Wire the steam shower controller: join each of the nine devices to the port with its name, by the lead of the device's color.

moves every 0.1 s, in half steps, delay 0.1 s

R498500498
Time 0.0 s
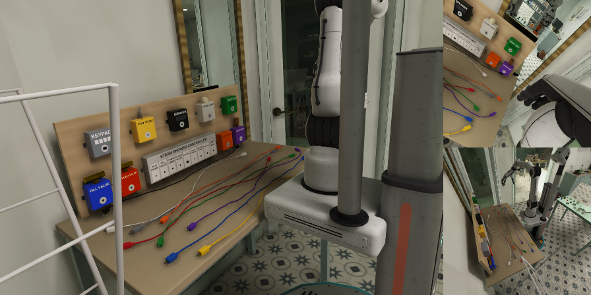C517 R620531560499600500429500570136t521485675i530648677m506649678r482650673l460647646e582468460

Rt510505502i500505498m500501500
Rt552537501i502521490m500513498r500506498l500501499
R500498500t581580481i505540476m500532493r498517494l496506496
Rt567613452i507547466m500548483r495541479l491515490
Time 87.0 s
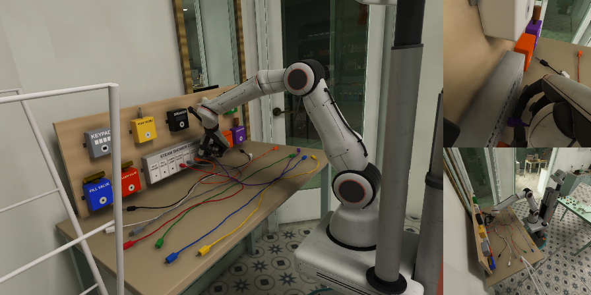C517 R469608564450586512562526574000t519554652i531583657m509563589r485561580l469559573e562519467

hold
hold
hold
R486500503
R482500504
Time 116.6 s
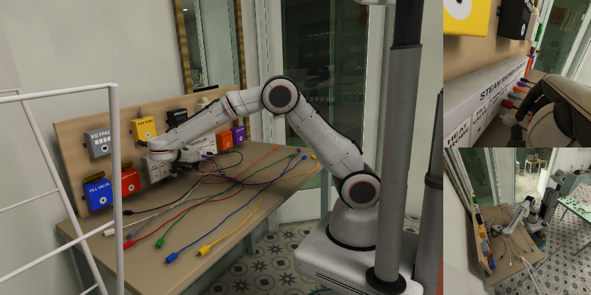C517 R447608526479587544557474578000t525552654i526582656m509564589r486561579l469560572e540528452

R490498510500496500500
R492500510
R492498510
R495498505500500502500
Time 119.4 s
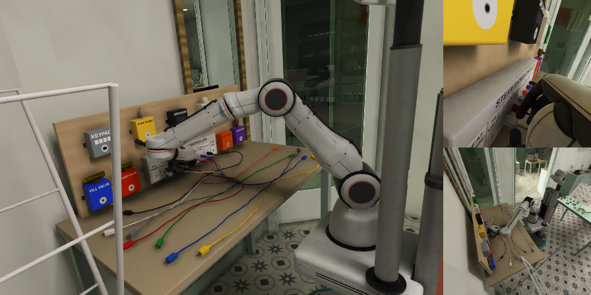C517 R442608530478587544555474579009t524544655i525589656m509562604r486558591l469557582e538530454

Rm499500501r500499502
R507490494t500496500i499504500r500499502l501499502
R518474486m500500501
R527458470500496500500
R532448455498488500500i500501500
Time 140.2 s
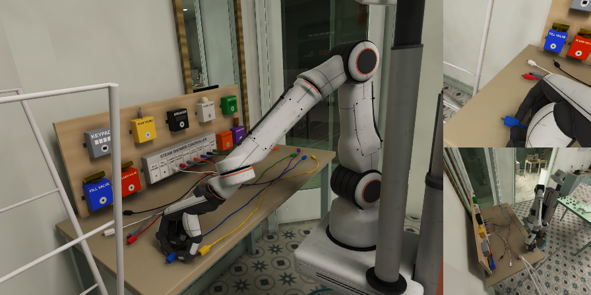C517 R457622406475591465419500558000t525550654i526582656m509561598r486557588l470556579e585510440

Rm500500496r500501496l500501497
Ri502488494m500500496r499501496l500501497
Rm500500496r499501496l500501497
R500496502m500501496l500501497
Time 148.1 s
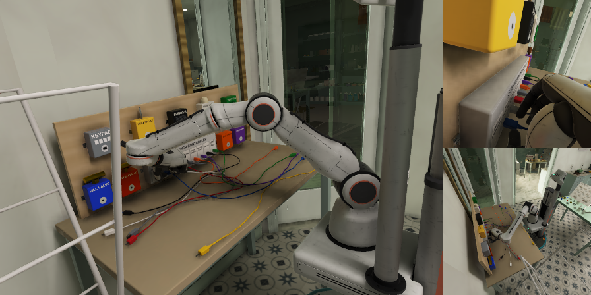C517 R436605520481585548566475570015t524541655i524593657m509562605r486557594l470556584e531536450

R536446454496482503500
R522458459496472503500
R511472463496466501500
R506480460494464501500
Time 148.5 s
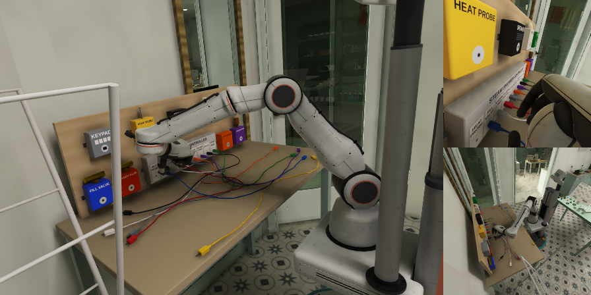C517 R441596511472586543554477581016t524540655i524593657m509562605r486557594l469555585e546523446

R505482454494466501500
R506486450494466501500
R509488441492464502500
R510490437492464502500
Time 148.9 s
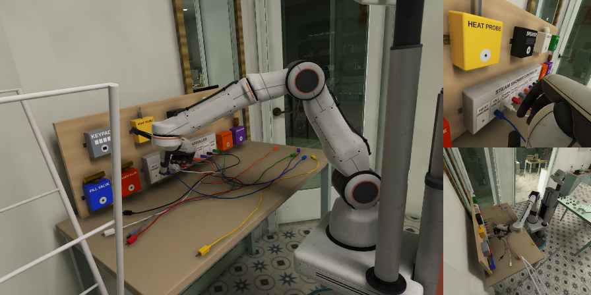C517 R441593500462587531531480593016t524540655i524593657m509562605r486557594l469555585e560516444

R511494434494464499500
R512496428494464499500
R516498425494464499500
R519498423494464499500
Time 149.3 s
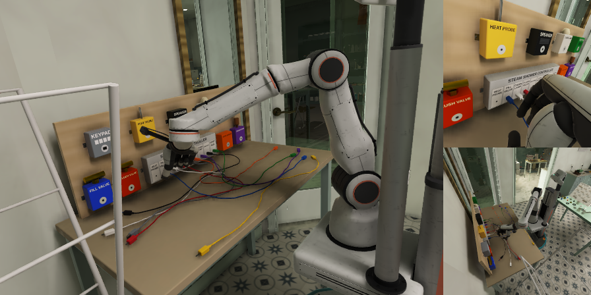C517 R442592484456588517505484599016t524540655i524593657m509562605r486557594l469555585e574512442

R523500420492464500500
R526502417491464498500
R529506412493464497500
R533508412493464497500
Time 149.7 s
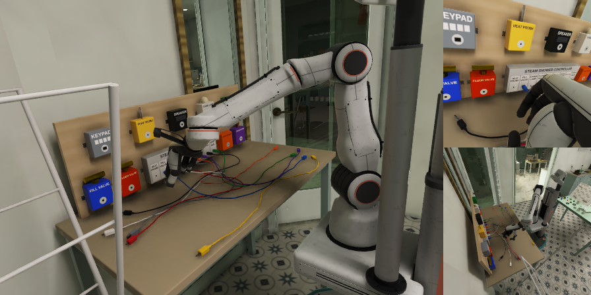C517 R446593466454589501479488597016t524540655i524593657m509562605r486557594l469555585e586510442

R537508411493464497500
R539508412493464497500
R544512414493464495500
R548516415493464495500
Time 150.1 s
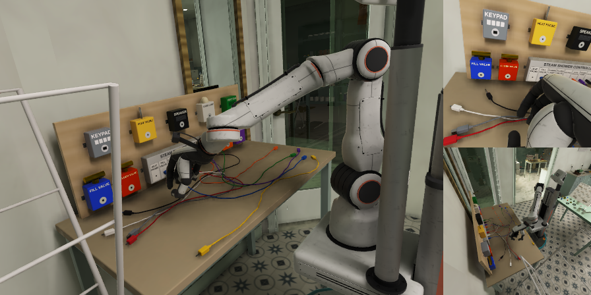C517 R454596445458590486454492588016t524540655i524593657m509562605r486557594l469555585e598510443

R550518416495466495500
R553520418495466495500
R556522423495468495500
R558526425495468495500
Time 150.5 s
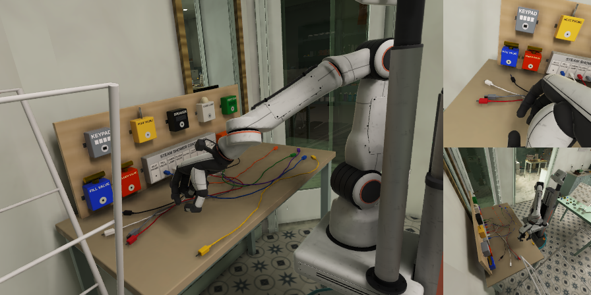C517 R465600426465590475433495574016t524540655i524593657m509562605r486557594l469555585e608511446

R559536429495468495500
R556546436495472495500
R545548452497480496500
R527548474497490496500
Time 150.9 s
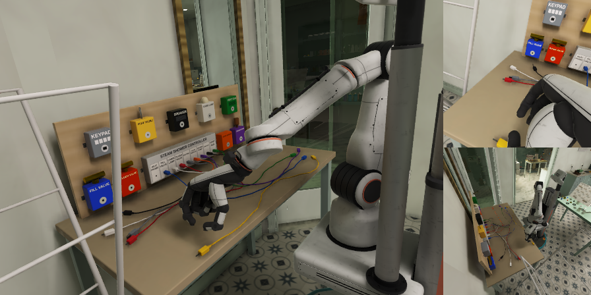C517 R477608411474590466419498559016t524540655i524593657m509562605r486557594l469555585e613512450

R514538489
R505518497498498498500
hold
hold
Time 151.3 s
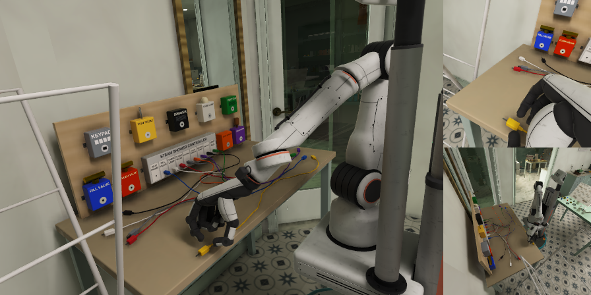C517 R480615408475590465417499556016t524540655i524593657m509562605r486557594l469555585e611512449

hold
hold
R500500502
R497500505
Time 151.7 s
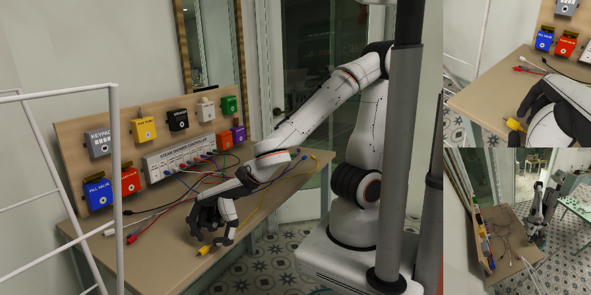C517 R480615408476590464417500556016t524540655i524593657m509562605r486557594l469555585e611512449

hold
R498500502
hold
hold
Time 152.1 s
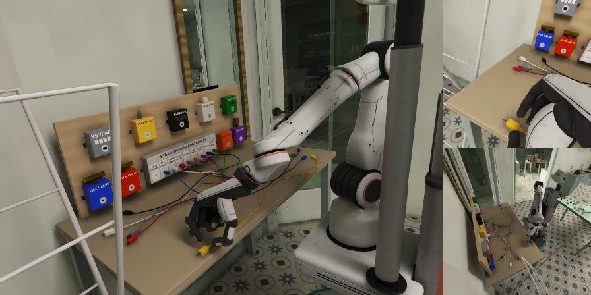C517 R479615408476590464417500556016t524540655i524593657m509562605r486557594l469555585e611512449

R499506504t500504500i500497500
R495516507t500505499i500498499
R493522507t500508498i501495498m500500498r500500497l501501498
R495524507502500500500t500499500i500498499m499500501r500500499l501500500
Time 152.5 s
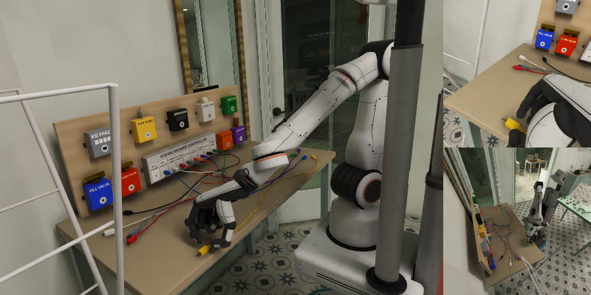C517 R478618409476590465417500556009t524545654i525590656m509562604r486557593l470556584e608511448

R499522504t501502499i501495498m500500499r500500498l501500499
R500516502t501506498i502491497m500500496r500500496l500500496
R502508502t500499501i500500501m500501501r500500502l500500501
Rr500500503
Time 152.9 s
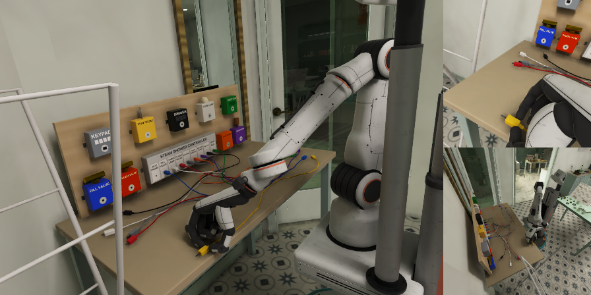C517 R478622410476591465417499556003t525548653i526584654m509562602r486557591l470556582e605511447

Rt499495502i498506503
R500500502i499502501m500500501
Rt499503501i500498501
Rt499506500i500495500
hold
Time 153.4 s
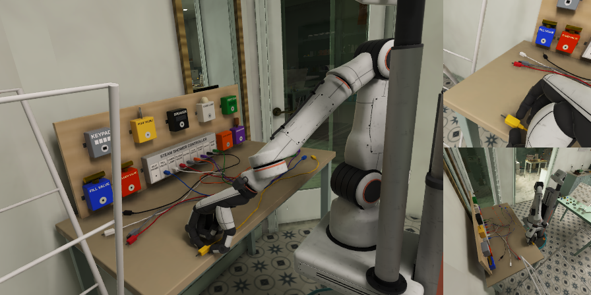C517 R478621410476591465417499556007t525546655i525588657m509562605r486557594l470556585e606511447

Rt500503500i501495500
Rt500498500i500499500
Rt501502498i501496497m500500498r500500498l500500498
Rt501508496i502491495m500499495r500500496l501500496
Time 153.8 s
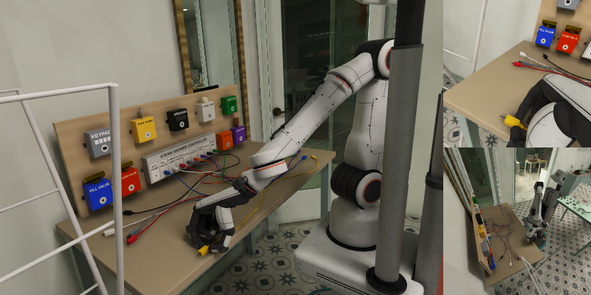C517 R478621410476591465417499556003t525549654i525584657m509562605r486557594l470556584e605511447

Rt501512495i502489494r500500496
Rt501507498i501494498m500500495r500500496l501501496
Rt500504499i500496499m500500495r500500496l501501496
Rm500500496r500501496
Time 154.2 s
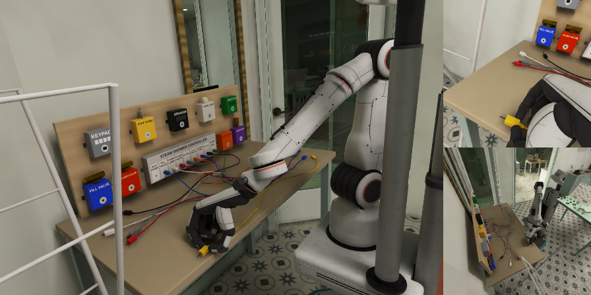C517 R478622410476591465417499556000t525550653i526583656m509561598r486557588l470556579e605511447

Rm500500496r500501496l500501497
Ri501495498m500500496r500501496l500501497
Rm500500496r499501496l500501497
R500496502m500501497r499501497l500501497
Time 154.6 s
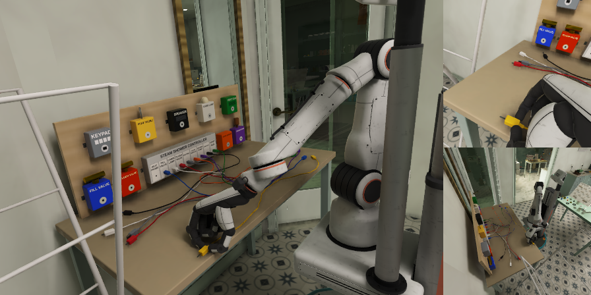C517 R478622410476591465417499556001t525550653i526583656m509561593r486558583l470558575e605511447

R499480504m500502498r499502498
R494462509m500502498r500502498l500501499
R477450527500508502500r500502499
R460446545500516502500r500502499
